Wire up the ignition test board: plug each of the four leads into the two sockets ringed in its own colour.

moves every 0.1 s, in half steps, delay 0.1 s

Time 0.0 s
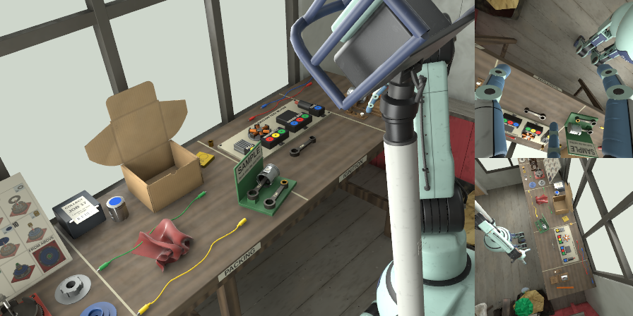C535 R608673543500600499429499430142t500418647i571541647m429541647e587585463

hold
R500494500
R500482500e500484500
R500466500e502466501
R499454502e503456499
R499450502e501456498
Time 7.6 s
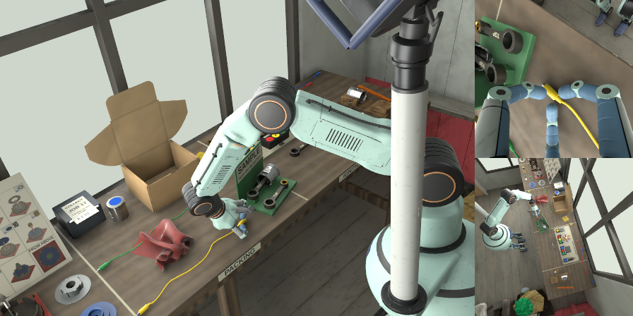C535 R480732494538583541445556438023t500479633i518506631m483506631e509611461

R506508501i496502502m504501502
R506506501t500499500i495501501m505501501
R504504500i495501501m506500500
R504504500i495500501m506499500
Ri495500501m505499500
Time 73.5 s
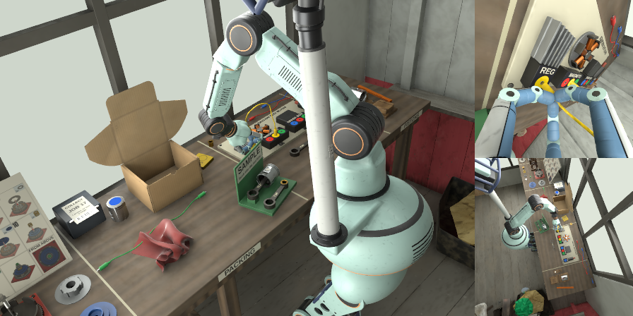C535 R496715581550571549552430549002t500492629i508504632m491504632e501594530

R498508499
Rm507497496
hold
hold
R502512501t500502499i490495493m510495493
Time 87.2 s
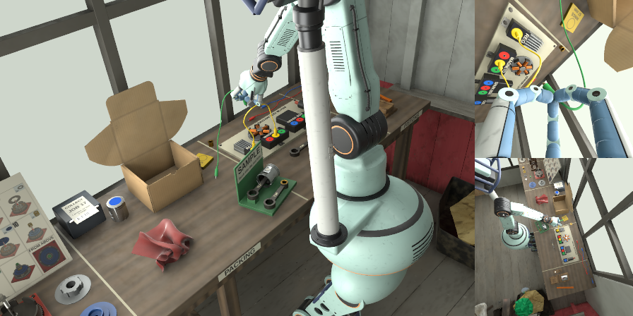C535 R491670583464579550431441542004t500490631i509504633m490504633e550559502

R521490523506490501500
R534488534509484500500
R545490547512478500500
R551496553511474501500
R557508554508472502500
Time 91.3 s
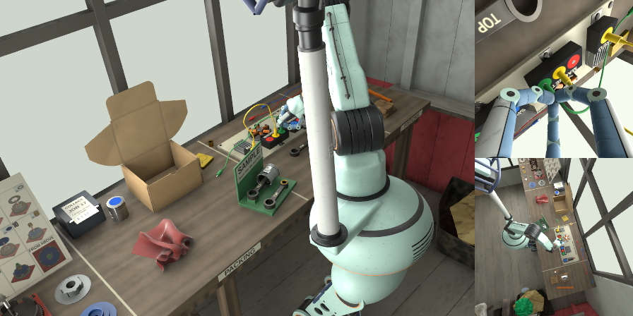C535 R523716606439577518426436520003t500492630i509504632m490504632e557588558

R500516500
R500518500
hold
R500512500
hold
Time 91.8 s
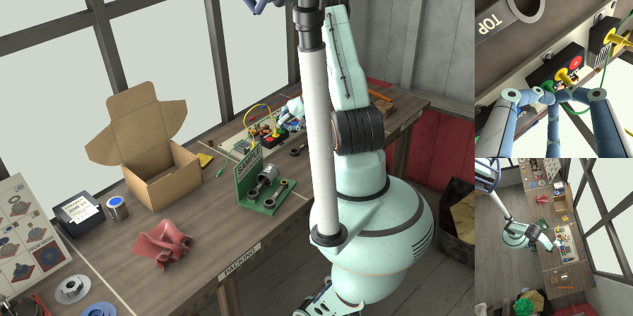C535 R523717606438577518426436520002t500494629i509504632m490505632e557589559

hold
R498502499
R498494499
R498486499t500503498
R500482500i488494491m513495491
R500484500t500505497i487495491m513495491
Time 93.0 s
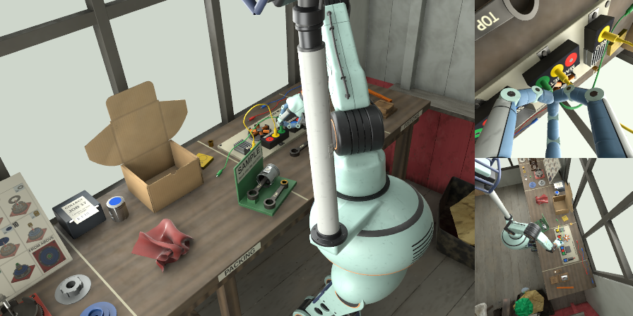C535 R523714606439577518426436520000t500492631i507502633m493502632e557587557

Rt500487503i510508500m489508501
Ri512509501m488508501
Rt500493501i509506502m491505502
hold
Rt500499499
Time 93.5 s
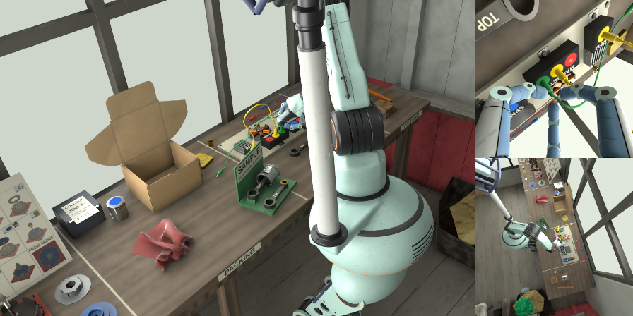C535 R523714606439577518426436520024t500480633i517510632m483510632e557587557

R502498501
R505488498503498499500
R506474497507494499500
R510450494517488498500
R511428492524478497500
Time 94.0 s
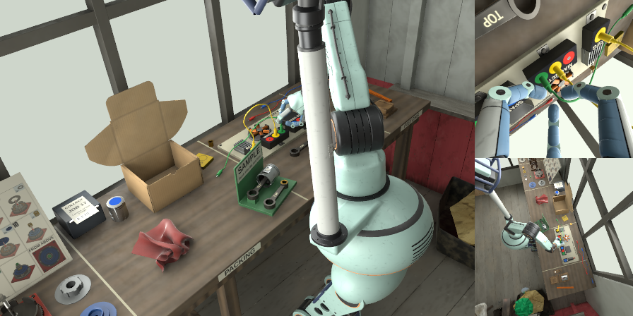C535 R524710605438576519425436515026t500479632i518510633m482510633e557585555

R501408489534464496500
R487404491542450498500
R471412491545440497500
R459426491545434497500
R448440490542432498500
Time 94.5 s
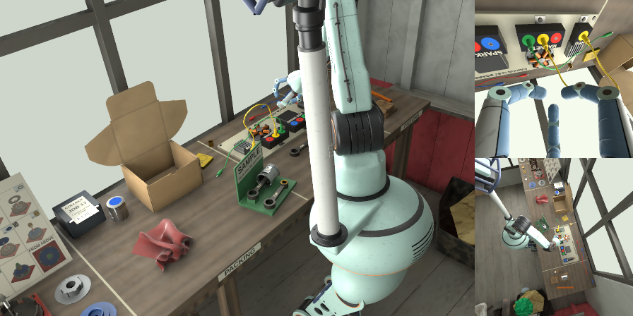C535 R520686603432571518429442460026t500479632i518510633m482510633e558573540

R442452489541430500500
R439464487541428500500
R434472487540426502500
R433482486538430502500
R432488483539428503500
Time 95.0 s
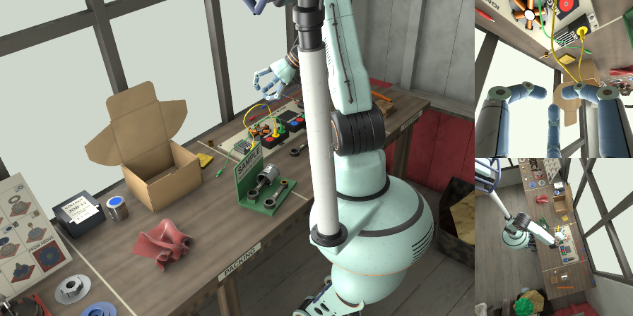C535 R504675599426568496477470408026t500479632i518510633m482510633e553572538

R431494480539428503500
R429500479540428506500
R432506478541428509500
R435510478541430509500
R436514476540430511500
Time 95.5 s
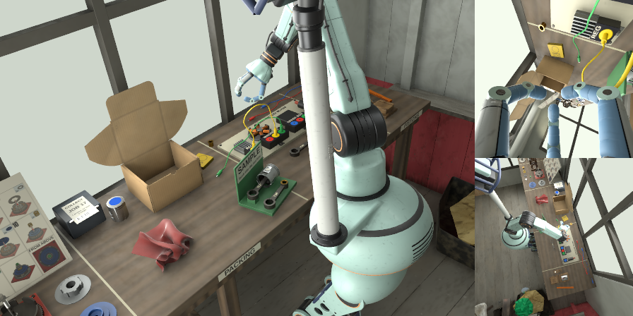C535 R485675593433570474543507410026t500479632i518511633m482510633e545576542

R438518475539430512500
R441524474540430515500
R446528475541430516500
R454532475540430518500
R460538473540430519500
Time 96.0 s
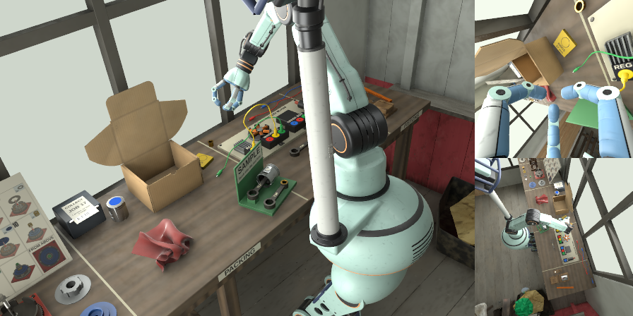C535 R470681585447575460584541465026t500479632i518510633m482510633e534582545

R471544475538432519500
R482550474537432520500
R491556475534432521500
R501566473532432520500
R510576474529432518500
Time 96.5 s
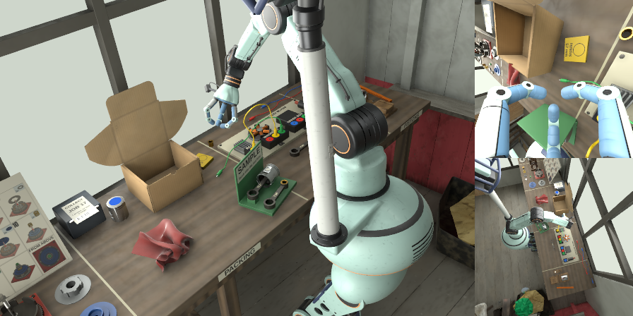C535 R465695578459580456573557536026t500479632i518511633m482510633e525588547

R513584473523436517500
R512582475514450512500
R505570478506466506500
R502548485501482503500
R498528492
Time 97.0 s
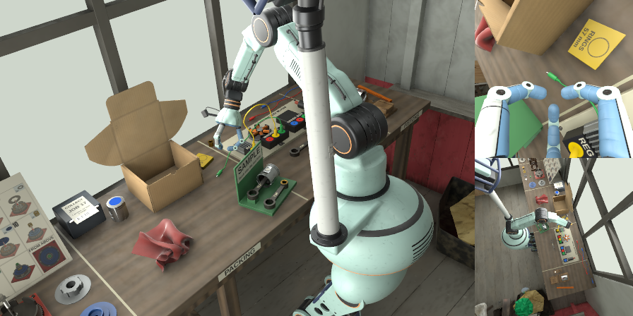C535 R467715571472582451541557571026t500479632i518511633m482510633e518598552

R499510497
hold
hold
R500500500
R499502497
R495512484501496498500
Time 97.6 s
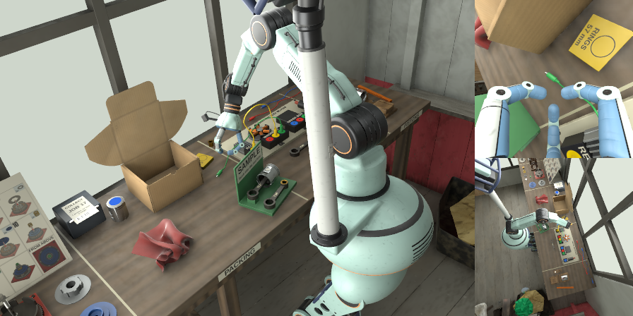C535 R467718570472582450540557571026t500479632i518511633m482510633e517601553

R490524469501492498500
R486540463500492500500
R487552465500494500500
R490552476500496500500
R493542487
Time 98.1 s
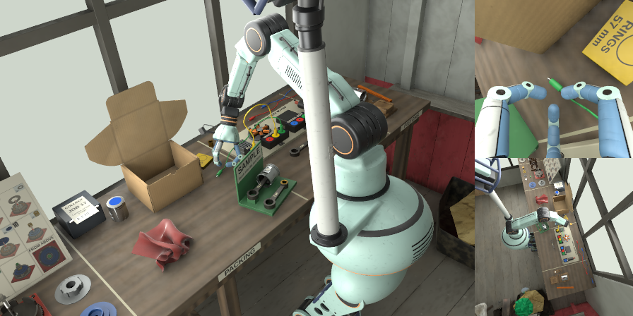C535 R465727562475582449536557574026t500479632i518511633m482510633e512605553

R498530495
R500518500
R500512500
Rm500503501
R499510497i500503501m500504501
Ri500504501m500505502
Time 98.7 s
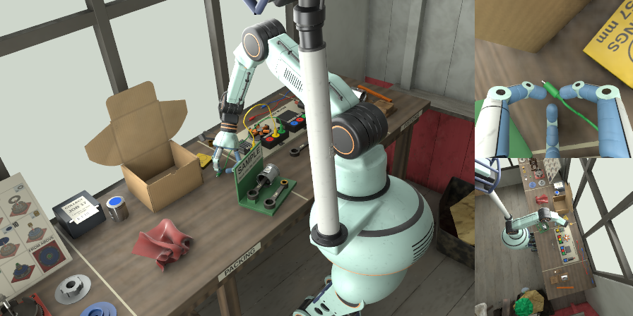C535 R464732561476583449536556574024t500479632i518508632m482507631e510609554

Rt500505500i496501501m504502501
R499508497497498501500i496500501m504501501
R497506496t500505500i495500501
R494506499t500504500i495500500m505501501
R493506501t500504500i495500500m505500501
R493506501t500499500i495499500m505500500
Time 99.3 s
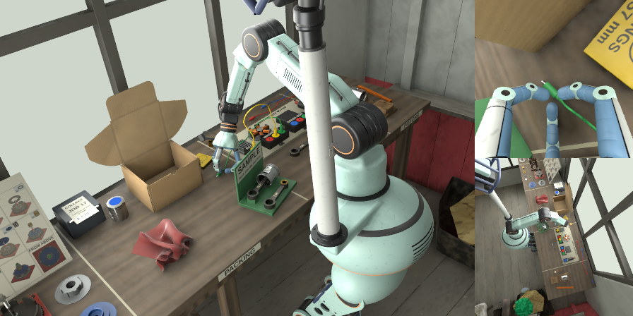C535 R464732561476583449536556574016t500485632i514507632m484506632e510609554

R494508499i500501500m505500500
Rm505499500
R496506498m505500501
Rm505500500
Rt500501500i500501501m502502499
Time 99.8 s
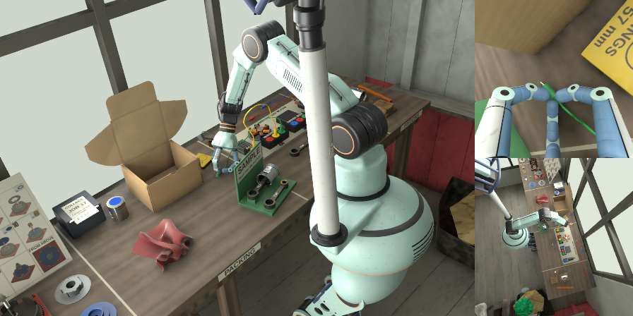C535 R463732562476582449536557574010t500484632i511506631m490503633e510610554

Rt500504498i497499499m504500497
hold
R498498499
R499488497i497498499m505499497
R499474497t500502500i495497497m506498496
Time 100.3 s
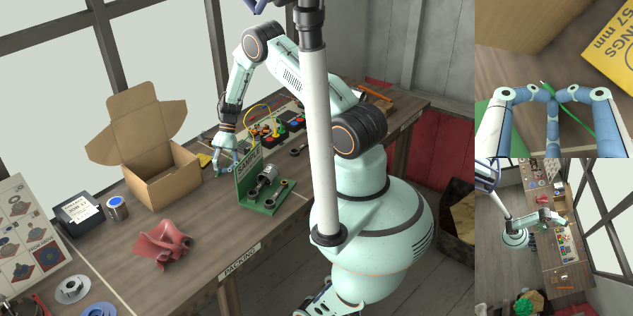C535 R463732562476582449536557574007t500487630i510505631m491503632e510610554

R500462500t500503499m506498496
R500458500i494498497
R500460500m506498496
R500476500
R500492500m507498496
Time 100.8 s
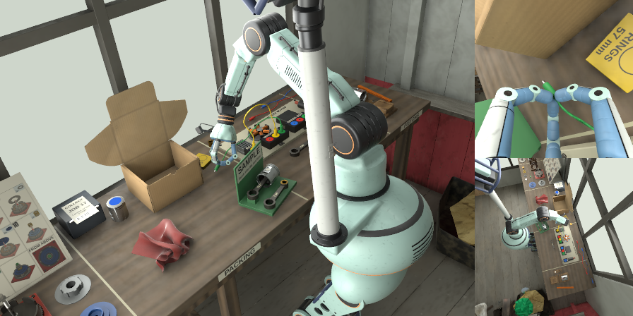C535 R463723561476582448535557574004t500490629i510504632m492503632e512603551

Rt500501501
hold
Ri493498497m507498496
R502498501
R500490500t500501500i493498496
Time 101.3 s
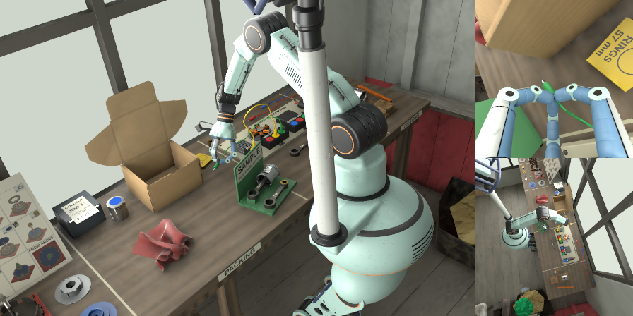C535 R463722561476582448535557574003t500491630i510504632m492503632e512602551

R500478500502502501500i493498496m508498495
R496458503499510497500
R492438507495524493500
R490420515489542487500
R493412521484556480500
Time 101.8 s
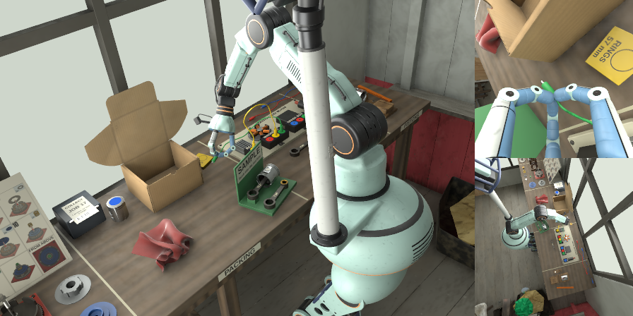C535 R462713562473582450543557570003t500491630i510503632m492502633e515596548

R501418528479562477500
R508428534475566475500
R517434539473568474500
R530442541471568475500
R540454543470568476500
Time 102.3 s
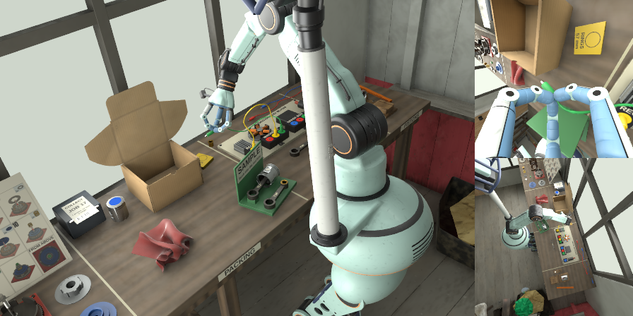C535 R462691571463580453584551520003t500491630i510503632m492502633e524586544

R547460547470570476500
R557466550467570477500
R562470553468568480500
R567476553468568483500
R571480553468570484500
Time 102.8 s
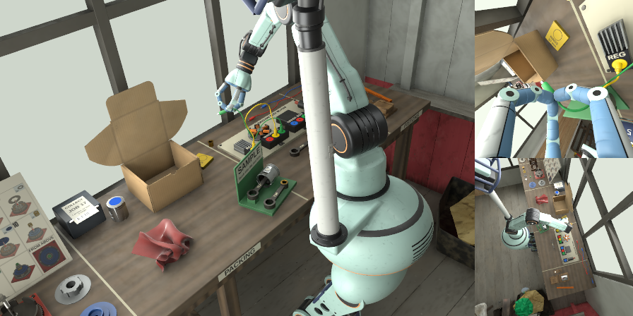C535 R474681583451576458585530457003t500491630i510503632m492502633e535581545

R576484553467572486500
R577488551467572486500
R577490551467570489500
R579494551467570493500t500501500
R583496553466572495500
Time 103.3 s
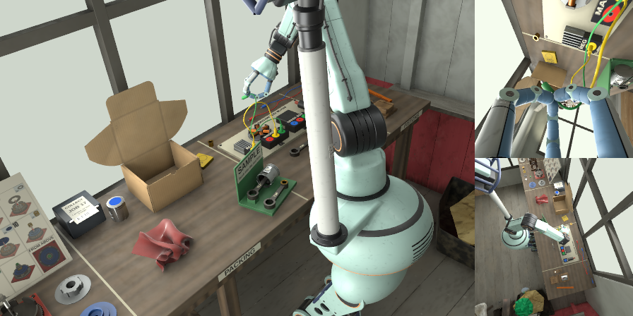C535 R496676599437573474534496406003t500491630i510503632m492502633e547579546

R581500552465572497500
R579504548466572500500
R579506548468570500500
R578510545469570503500
R576514544467572507500
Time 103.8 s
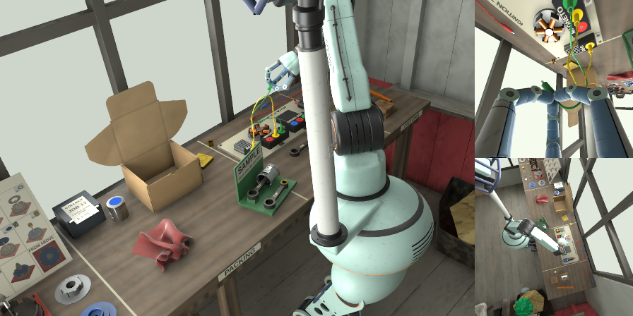C535 R517676614428569498468464412002t500491630i510503632m492503633e558578547

R572520540466572508500
R568526538465572510500
R561532534465572510500
R557540529464570512500
R553550524465568515500
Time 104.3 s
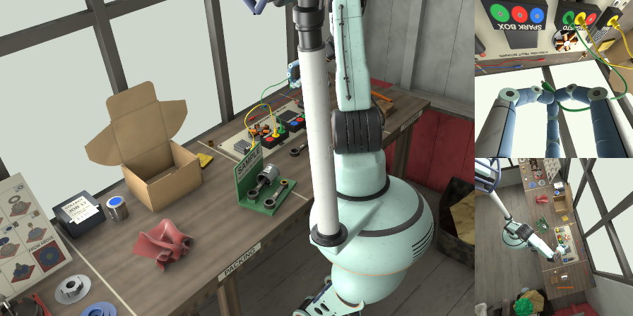C535 R537682625430567524429438466002t500491630i510503632m492502633e566579549

R546562521465564515500
R534568517465554513500
R524568511471542511500
R513562505481526506500
R507556504489510503500
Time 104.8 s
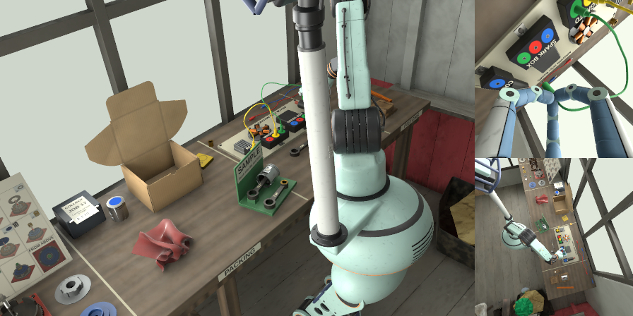C535 R548699631439570538435429527002t500491630i510503632m492503633e570586556

R504540502496502500500
R502522501496500498500
R498510499498500499500
hold
R500500500
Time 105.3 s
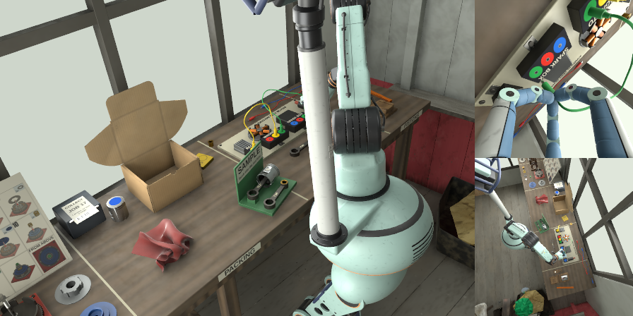C535 R549708631440571536437430535002t500491630i510503632m492503633e571592561

hold
R501502498
R502516492493506501500
R502528488488510500500
R499526497491508500500
R496518507
